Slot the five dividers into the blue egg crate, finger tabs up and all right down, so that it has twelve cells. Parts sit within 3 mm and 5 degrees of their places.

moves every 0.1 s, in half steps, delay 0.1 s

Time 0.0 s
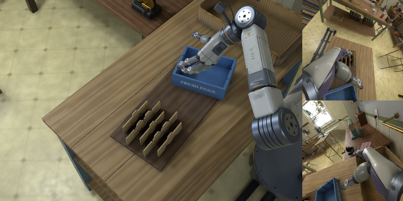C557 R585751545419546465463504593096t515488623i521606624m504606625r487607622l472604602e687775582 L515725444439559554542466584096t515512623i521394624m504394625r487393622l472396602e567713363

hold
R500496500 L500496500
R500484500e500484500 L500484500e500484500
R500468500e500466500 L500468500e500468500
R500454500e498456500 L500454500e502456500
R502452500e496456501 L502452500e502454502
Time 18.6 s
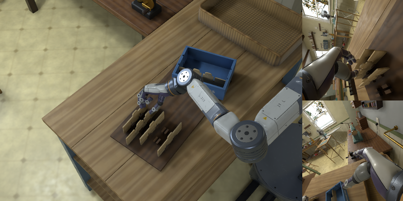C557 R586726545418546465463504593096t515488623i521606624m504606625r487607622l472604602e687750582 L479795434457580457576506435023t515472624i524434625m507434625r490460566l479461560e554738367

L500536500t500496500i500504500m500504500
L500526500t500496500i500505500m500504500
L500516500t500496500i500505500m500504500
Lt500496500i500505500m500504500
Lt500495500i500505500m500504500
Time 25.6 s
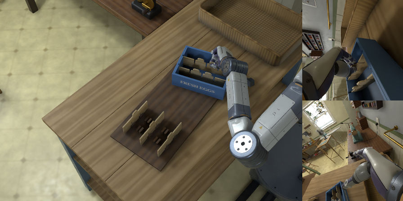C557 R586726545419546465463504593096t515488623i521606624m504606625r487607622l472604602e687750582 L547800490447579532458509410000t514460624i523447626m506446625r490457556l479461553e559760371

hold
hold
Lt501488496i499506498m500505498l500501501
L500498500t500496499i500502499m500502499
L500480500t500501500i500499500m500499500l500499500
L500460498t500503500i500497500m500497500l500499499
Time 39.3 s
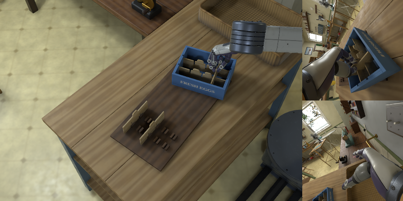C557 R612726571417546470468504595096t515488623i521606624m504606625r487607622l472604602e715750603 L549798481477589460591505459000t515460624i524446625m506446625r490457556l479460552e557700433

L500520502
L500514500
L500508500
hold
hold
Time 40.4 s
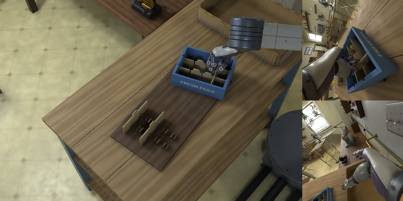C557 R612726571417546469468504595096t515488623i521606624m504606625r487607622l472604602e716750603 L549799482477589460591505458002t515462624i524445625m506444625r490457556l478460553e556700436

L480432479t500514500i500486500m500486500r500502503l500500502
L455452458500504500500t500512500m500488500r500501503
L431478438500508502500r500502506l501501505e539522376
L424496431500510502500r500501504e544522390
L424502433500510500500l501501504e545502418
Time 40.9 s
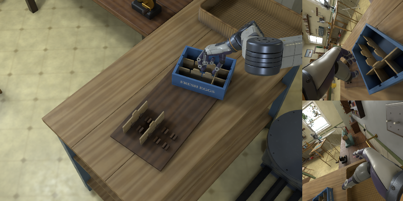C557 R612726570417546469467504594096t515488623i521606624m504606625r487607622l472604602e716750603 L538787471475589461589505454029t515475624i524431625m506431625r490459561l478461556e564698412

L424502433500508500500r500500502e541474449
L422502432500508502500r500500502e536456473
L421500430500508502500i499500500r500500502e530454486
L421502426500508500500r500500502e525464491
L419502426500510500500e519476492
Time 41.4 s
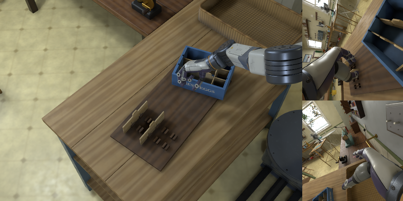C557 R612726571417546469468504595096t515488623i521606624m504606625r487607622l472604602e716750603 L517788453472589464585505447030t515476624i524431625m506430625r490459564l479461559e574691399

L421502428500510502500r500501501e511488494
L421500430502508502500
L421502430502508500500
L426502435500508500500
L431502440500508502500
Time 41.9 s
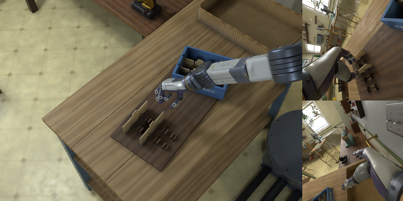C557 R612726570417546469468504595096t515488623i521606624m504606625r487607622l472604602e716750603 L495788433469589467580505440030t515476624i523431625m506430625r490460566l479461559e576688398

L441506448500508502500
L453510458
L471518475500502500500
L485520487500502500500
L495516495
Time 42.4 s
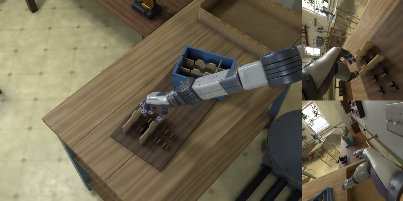C557 R612726570417546469468504595096t515488623i521606624m504606625r487607622l472604602e716750603 L483791423467589468577506436030t515476624i523431625m506430625r490460566l479461559e573693399

L498506498500500502500
hold
hold
L500514502t500496500i500504500m500504500
L500530502i500505500
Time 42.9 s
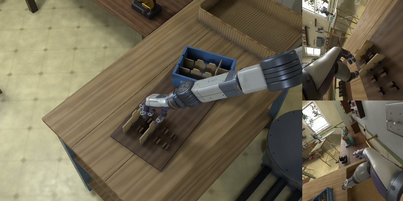C557 R612726570417546469468504595096t515488623i521606624m504606625r487607622l472604602e716750603 L483793422467589469577506436030t515476624i523431625m506431625r490460566l479461559e573696398

L500540500t500496500i500505500m500504500
L498540500500500502500t500496500i500505500m500504500
L498530498i500505500m500504500
L500520500t500497500i500505500m500504500
L500510500t500497500i500505500m500504500
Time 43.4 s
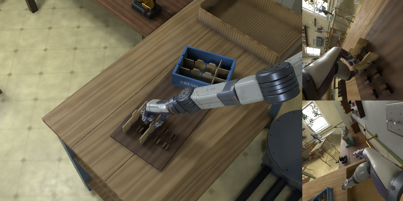C557 R612726570417546469468504595096t515488623i521606624m504606625r487607622l472604602e716750603 L482802422466589469577507436016t515470624i523439625m506438625r490460566l479461559e572705395

Lt500496500i500505500m500504500
L500500500t499496500i500505500m500505500
Lt499496500i500506500m500505500
Lt500496500i500505500m500505500
L500496500t500496500m500505500
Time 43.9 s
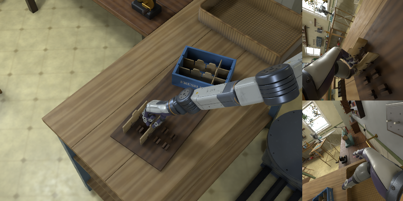C557 R612726570417546469468504595096t515488623i521606624m504606625r487607622l472604602e716750603 L482803422466589469577507436003t515464624i524447626m506445625r490460566l479461559e572707394

L500482500t500498500i500503499m500500499
L500462500t501494498i499505498m500501499r500499499l500500499
L503440504t501489496i498506498m500503498r500500497l500500497
L507424507t501487495i498507497m500505498l501500497
L513414516i498507497m500506497r500500497
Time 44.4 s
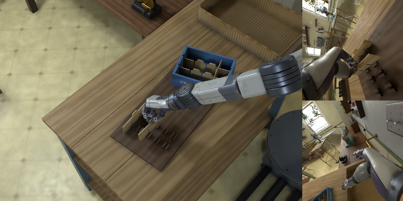C557 R612726570417546470468504595096t515488623i521606624m504606625r487607622l472604602e716750603 L483793423466589469577507436000t515462624i524448626m506446625r490460564l479461557e573699396

L522414528t502488496i498508497r500500497l501499497
L540440549502496498500m499506497e521428535
L558472566504492497500r500500497l500500498e517452523
L565492575504490497500r500499497l500500498
L566496577504490497500
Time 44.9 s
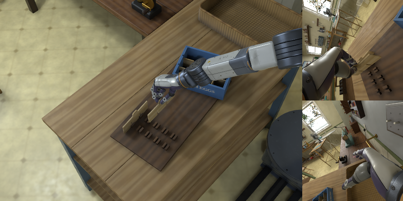C557 R612726571417546469468504595096t515488623i521606624m504606625r487607622l472604602e715750603 L493778435468589469579507439000t515463624i524449626m506447625r490460560l479461554e578680403

L565500575502492498500
L565500575502492498500t502487496r499499498l500499499
L566500579504490497500e490496520
L566500579504490497500e484496525
L566500577504492497500r500499499l500499499e481502528
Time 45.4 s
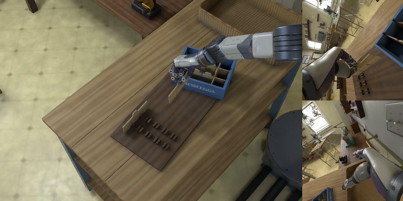C557 R612726570417546470468504595096t515488623i521606624m504606625r487607622l472604602e715750603 L511778456472591469584508447000t515462624i524449626m506447624r490459557l479460552e578678406

L566498577504492497500e478504533
L563500573504492497500e475504541
L560498570502492498500
L555500563502492498500
L547500556504494497500
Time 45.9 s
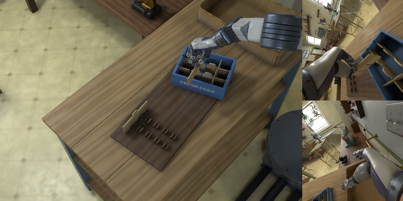C557 R612726570417546470468504595096t515488623i521606624m504606625r487607622l472604602e715750603 L528777475476592469588507454000t515462624i524449626m506447624r490458556l478459551e572678416

L539502545504494497500
L531504537e491492549
L521508524500498500500e491496540
L513512514500498500500
L505510505
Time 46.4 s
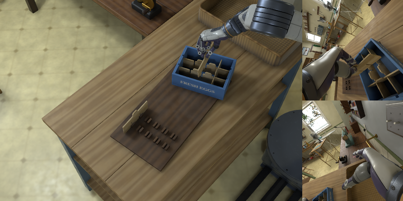C557 R612726571417546470468504595096t515488623i521606624m504606625r487607622l472604602e715750603 L537778485478593469590507457000t515462624i524449626m506447624r490458556l478459551e568678428

hold
hold
hold
Li498507498r500499500l501501502
hold
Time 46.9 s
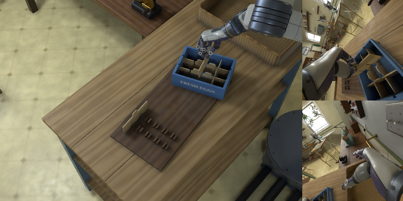C557 R612726570417546469468504595096t515488623i521606624m504606625r487607622l472604602e716750603 L537779486478593469590507458000t515462624i524449626m506447624r490458556l478459551e567679430

hold
Ll501501501
hold
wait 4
L498502500502494502500
L496504501505490503500
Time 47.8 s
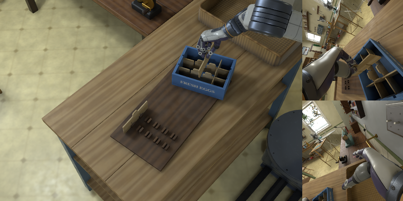C557 R612726570417546469468504595096t515488623i521606624m504606625r487607622l472604602e716750603 L537779486478593469591507458000t515463624i523449626m506447624r490457556l479460553e567679429

L496504503505490505500
L498504502505492503500
L500506500502496502500
L500512498
L500518500
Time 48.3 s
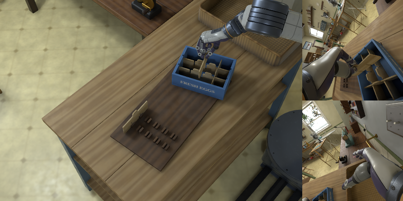C557 R612726570417546469468504595096t515488623i521606624m504606625r487607622l472604602e716750603 L537781486478593471593511465000t515463624i523449626m506447624r490457556l479460553e566680431

L500520500
L500516498498500500500
L497510496496500503500
L500512500493500503500
L503518507489500504500e489512539
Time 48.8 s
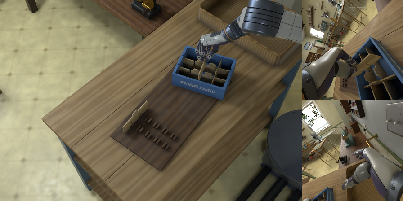C557 R612726570417546469468504595096t515488623i521606624m504606625r487607622l472604602e716750603 L536785486477592469593512465000t515463624i523449626m506447625r490457556l479460553e564683434

L504526509489500504500e482530534
L503532507493500503500e481534526
L501534504e486526523
L500534502
L502530502
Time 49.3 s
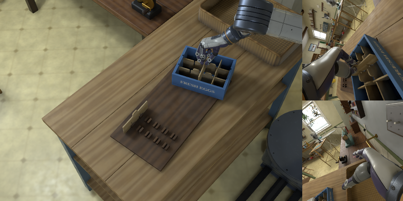C557 R612726570417546470468504595096t515488623i521606624m504606625r487607622l472604602e715750603 L537793487474589463593512464000t515463624i523449626m506447624r490457556l479460553e560689442

L502528500
L500526500
L500526500
L500520500
L500514500
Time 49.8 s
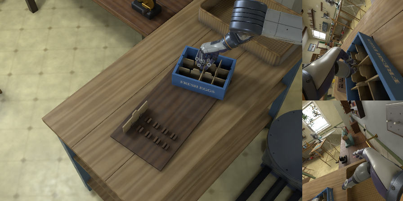C557 R612726570417546470468504595096t515488623i521606624m504606625r487607622l472604602e715750603 L537800487474589463593512464000t515463624i523449626m506447624r490457556l479460553e558694446

L500508500
hold
hold
Lt501493498i499503499m500503499l500501501
L500496500t499500500i500499500m500501500l500500501
L500480500t500502500i500498500m500498500l500499500
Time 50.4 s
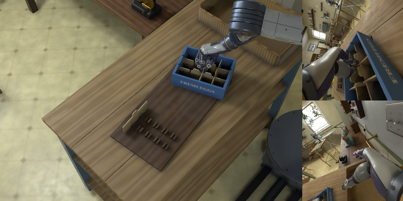C557 R612726570417546469468504595096t515488623i521606624m504606625r487607622l472604602e715750603 L537801487474589463593512464000t514463624i523449626m506447625r490457556l479461553e557695447

L498460498t500504500i500495501m500496500l500499500
L490438492t501510500i500487500m500489500r500501502l500500501
L479432484500502500500t501513499i500483499m500486500r500500504l500500503e522456443
L452452464500506498500t501508500i500487499r500501504l500500503e523470426
L429480446498510498500t500503500i500494499l500500503e519492417
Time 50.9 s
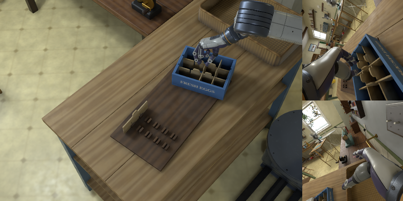C557 R612726571417546469468504595096t515488623i521606624m504606625r487607622l472604602e716750603 L535789486474589464592512463021t515473624i523437626m506436625r490458558l478460554e561688438

L417498439498512498500r500503504e517508417
L413502437498512500500r500502504l501500502e516512426
L413502437498512500500e516510436
L417502437498510500500r500500502l501500501e515508450
L417502437498510500500r500500502l500500501e513506463
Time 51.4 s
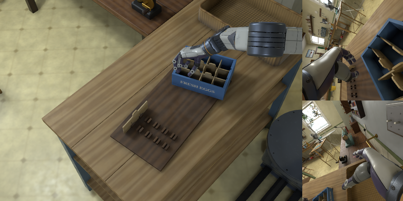C557 R612726570417546469468504594096t515488623i521606624m504606625r487607622l472604602e715750603 L513787470472589465588510454030t515476624i523431625m506431625r490460564l479460558e566688418

L415502437500512498500e509506474
L415502439500512498500l500501501e505506483
L413502437498510500500e498508492
L415502439498510500500e494510503
L417502439498512500500e490510512
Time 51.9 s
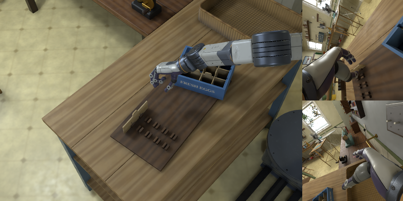C557 R612726570417546469468504595096t515488623i521606624m504606625r487607622l472604602e716750603 L490788453470589466583508445030t515476624i523431625m506431625r490460566l478461560e567690412

L422502444500510500500
L429502446500510500500
L441506456500508500500
L453512466498506500500
L470518479
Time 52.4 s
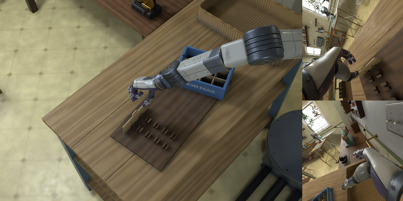C557 R612726570417546470468504595096t515488623i521606624m504606625r487607622l472604602e715750603 L470789438467589469578506437030t515476624i523431625m506431625r490460566l478461560e563693418

L486520490500502500500
L495514495
hold
hold
hold
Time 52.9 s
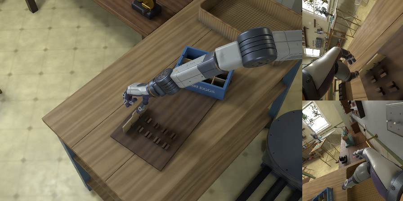C557 R612726570417546469468504595096t515488623i521606624m504606625r487607622l472604602e715750603 L466793435467589469576506436030t515476624i523431625m506431625r490460566l478461560e561698420

L500516500t500495500i500504500m500504500
L500532500
L500540500t500495500m500504500
L500540500500498502500t500496500i500504500m500504500
L500532500t500496500m501504500
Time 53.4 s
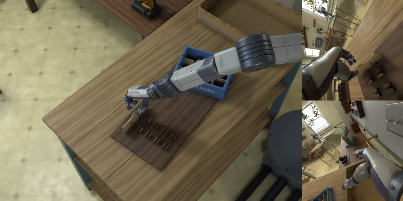C557 R612726570417546469468504595096t515488623i521606624m504606625r487607622l472604602e715750603 L466798435467589469577506436021t515471624i523434625m506435625r490460566l478461560e560703418

L500522500t500496500i500504500m501504500
L500510500t500496500i500504500m500504500
Lt500496500i500504500m500504500
Lt500496500i500504500m500504500
Lt500495500i500504500m500504500
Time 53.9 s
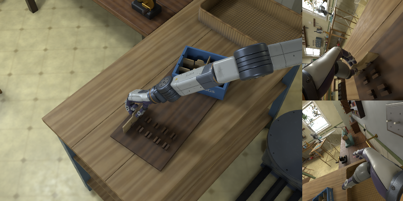C557 R612726571417546469468504595096t515488623i521606624m504606625r487607622l472604602e715750603 L466803435466589468577507436009t515465624i523440625m506441625r490460566l478461560e560708416

Lt500495500i500504500m500504500
L500498500t500495500i500504500m500504500
L500480500t500500499i500505500m500499500
L500458502t500495498i500501499m500501499
L503432506t501490497i499502499m499504498r500499498l501499498
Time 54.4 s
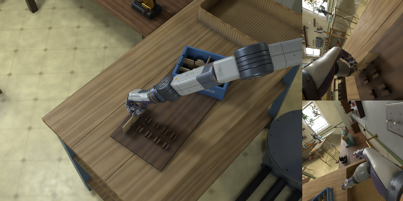C557 R612726570417546469468504595096t515488623i521606624m504606625r487607622l472604602e715750603 L466802435466589469577507436002t515462625i524445626m507445626r490460566l478461560e560707416

L508416511t501485496i499504498m499506498r500500497
L519410523t501486495i499506497m499507497r500500497l501500497
L533416534500498498500i499507497r500500497l500500497
L555446551502494498500r500500497
L572480566502490498500r500500497l500500498
